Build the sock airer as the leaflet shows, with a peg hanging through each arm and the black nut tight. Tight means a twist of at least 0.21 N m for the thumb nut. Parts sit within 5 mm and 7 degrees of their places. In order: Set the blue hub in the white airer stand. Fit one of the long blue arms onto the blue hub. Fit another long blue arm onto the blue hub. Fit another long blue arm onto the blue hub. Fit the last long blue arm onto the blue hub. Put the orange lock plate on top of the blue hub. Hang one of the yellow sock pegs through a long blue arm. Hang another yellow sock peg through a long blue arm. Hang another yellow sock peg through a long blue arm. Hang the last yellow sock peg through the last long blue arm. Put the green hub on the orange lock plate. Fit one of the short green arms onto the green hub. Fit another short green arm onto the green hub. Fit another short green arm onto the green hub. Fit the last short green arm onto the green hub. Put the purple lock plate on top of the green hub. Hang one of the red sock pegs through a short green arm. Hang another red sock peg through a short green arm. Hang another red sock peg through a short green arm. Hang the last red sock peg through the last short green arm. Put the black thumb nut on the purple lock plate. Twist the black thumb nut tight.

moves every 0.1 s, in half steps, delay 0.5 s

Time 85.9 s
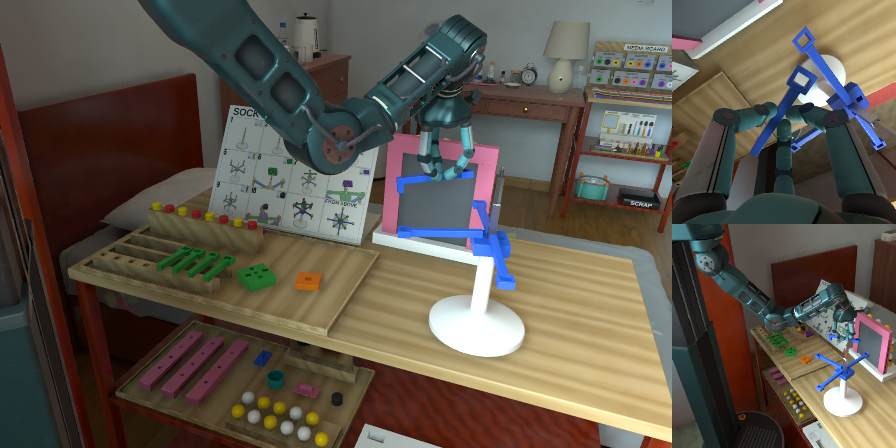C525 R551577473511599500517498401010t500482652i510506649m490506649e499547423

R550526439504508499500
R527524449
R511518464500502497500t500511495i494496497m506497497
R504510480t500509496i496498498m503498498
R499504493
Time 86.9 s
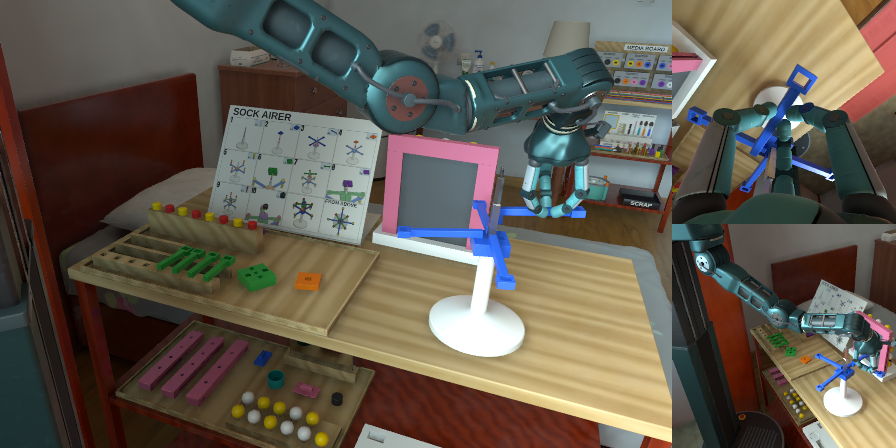C525 R592584448511599506488508401010t500482652i510506649m490506649e519530411

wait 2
R500502484501500504500
R501506467501500507500
R499508463501500507500
R500510470502500506500
R500508482
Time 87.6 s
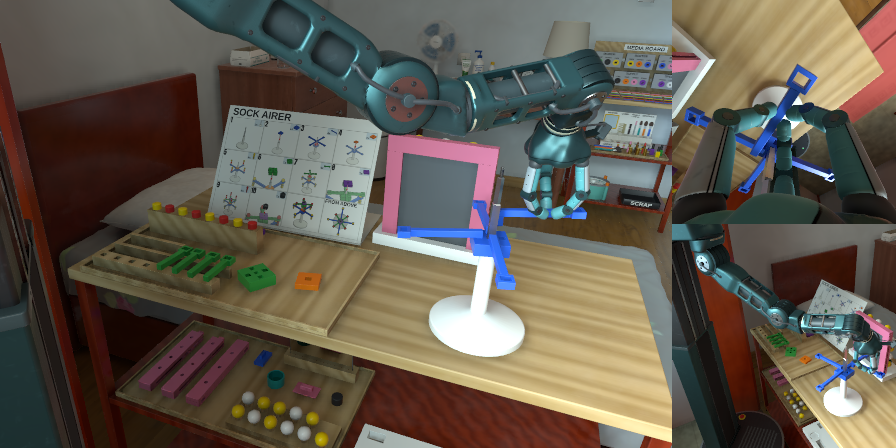C525 R592584448511599506488508401011t500482652i510506649m490506649e519530410

R501504492
R500506497
R500510500
R499508499
R499504496
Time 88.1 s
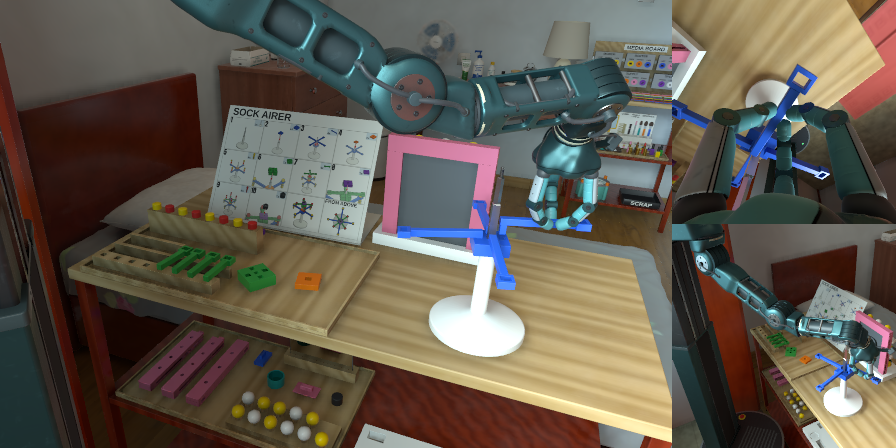C525 R592586440506600508488509401011t500482652i510506649m490506649e521529407

R500502494
hold
hold
R500502500
R500506500
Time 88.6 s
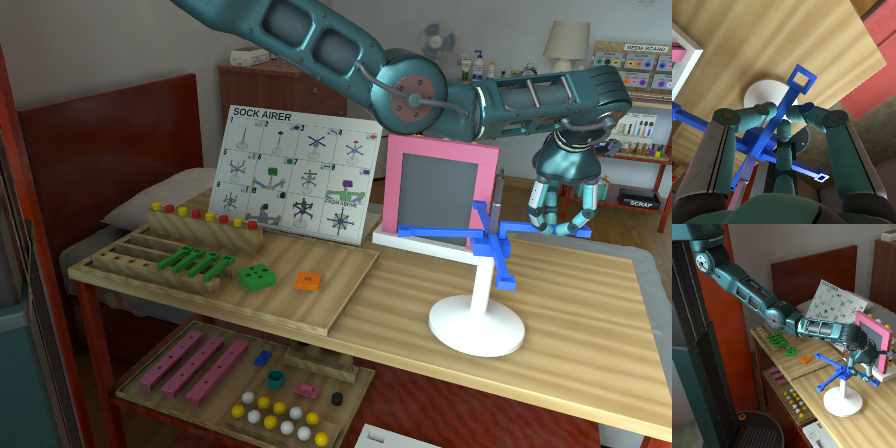C525 R592588440506600508488508401011t500482652i510506649m490506649e521529406

R499510501
R499508501
hold
Rt500511495i494496496m505497497
Rt500512494i492496495m507496496
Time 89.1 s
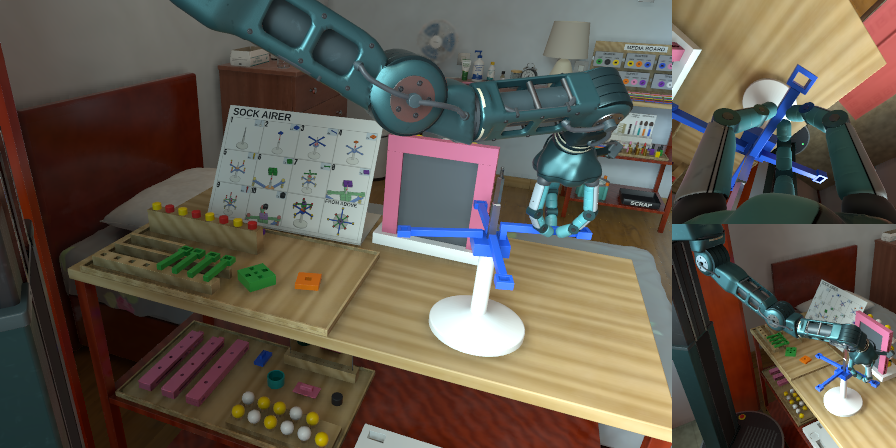C525 R592588439506600508488508401011t500482652i510506649m490506649e521529406

Rt500513493i491495494m508495495
Rt500513494i491495495
hold
hold
R499504501
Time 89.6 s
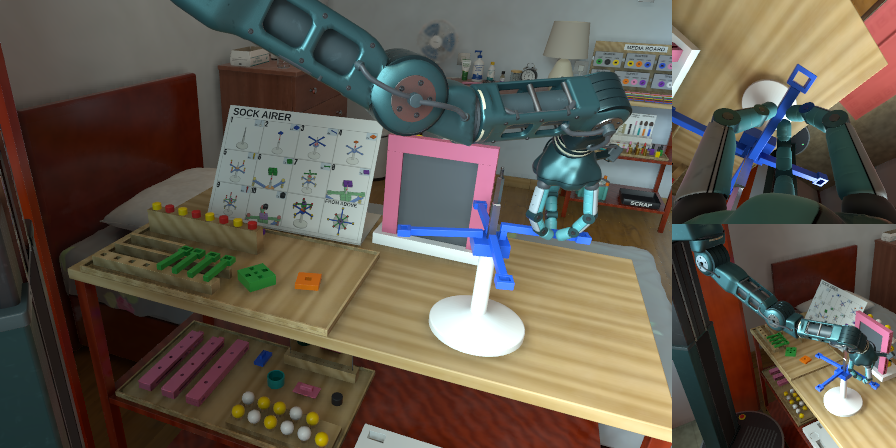C525 R592589439506599508488509401011t500482652i510506649m490506649e521529406

R499508501
hold
hold
hold
hold
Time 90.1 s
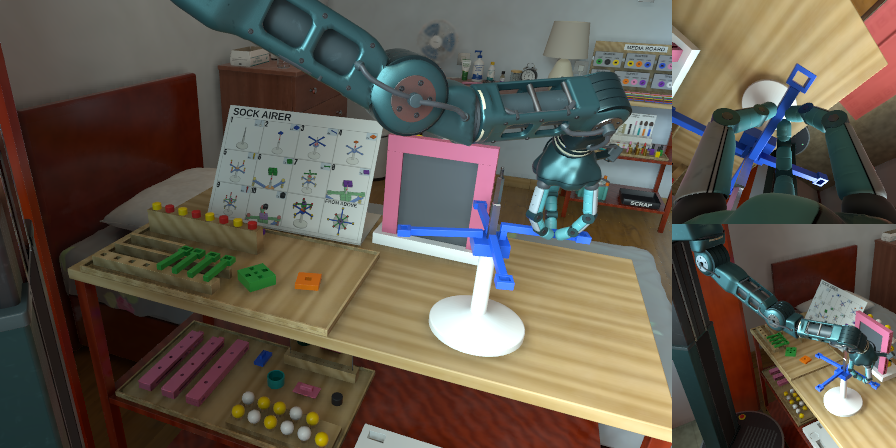C525 R592590439506599508488508401010t500482652i509505649m491505648e521529406

hold
R497494500
R497486503
R497480508i494495496m506495497
R499480517t500510496i498498499m502498499
R501486528i499498499m502498499
R504492534i498498499m502497499
R502496530i498498498m502497498
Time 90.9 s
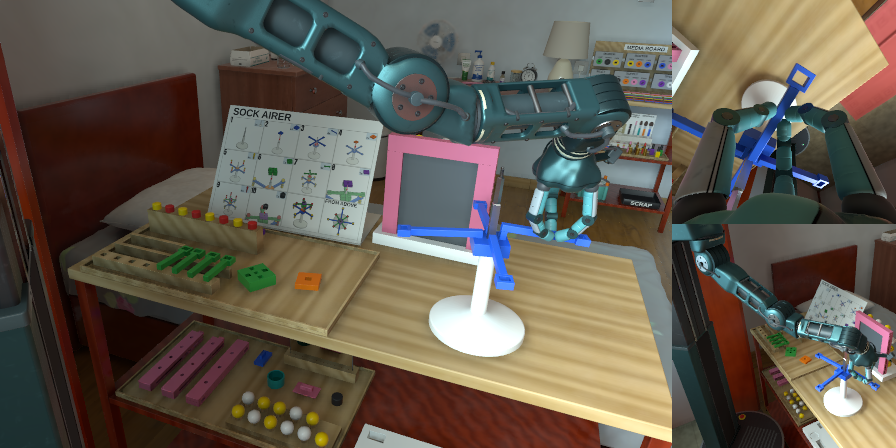C525 R592590439506600508488508401009t500481652i509505649m491505648e521529406

R503496519i498498498m502497498
Ri498498498m502497498
R500498503i498498499m502497498
Ri498498499m502497498
Ri498498499m502497498
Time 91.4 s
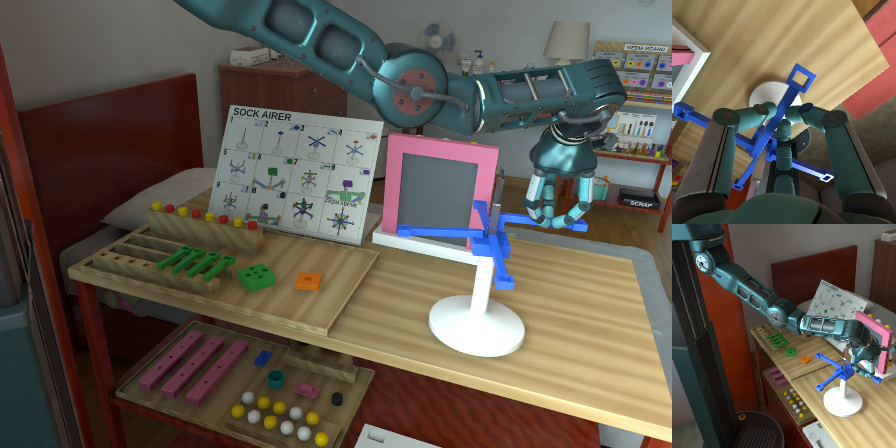C525 R592586444506600508488508401010t500481653i509505649m490506649e522527409

Ri498497498m502496498
Ri498497498m502496498
Ri498498499m502496498
Ri498498499m502496498
R499500496i498497499m502496498
